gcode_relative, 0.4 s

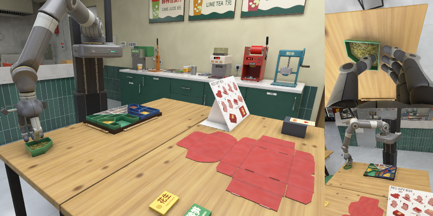R 464 -408 51, 3 1 -100, -98 -21 -3, 16, tips 0 -21 176, 30 19 178, 0 18 178, -30 19 178. Base. Camera 1491 -424 448, -79 55 -28, 56 83 2

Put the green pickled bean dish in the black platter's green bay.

G91 G1 X0.6 Y0.1 Z-10.4 A0.0 B0.0 C0.0 S15.8
